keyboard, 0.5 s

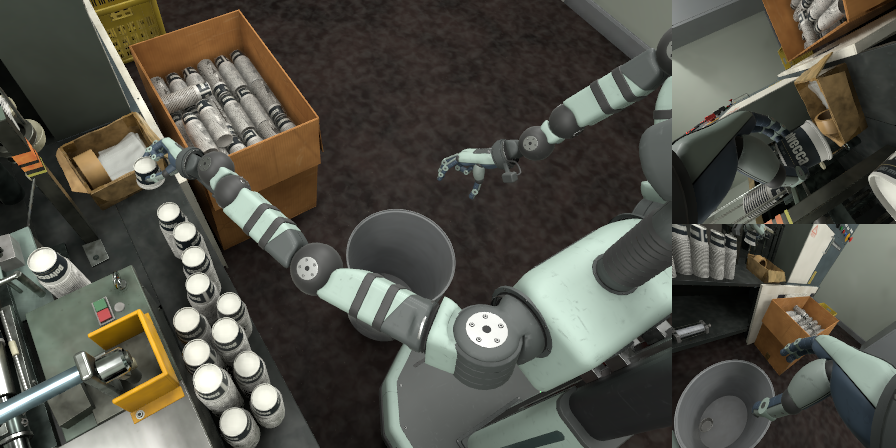R 330 950 647, -23 93 -29, -78 0 62, 71, tips 13 -3 104, 20 80 105, 5 81 105, -8 33 55. L -357 904 638, -87 47 -17, 19 -1 -98, 43, tips 13 -11 104, 20 -67 105, 5 -66 105, -8 -35 51. Camera 1726, 4 87 49, 100 -5 0

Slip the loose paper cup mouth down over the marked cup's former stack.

L> d48 r35 s61 q11 j10 x15
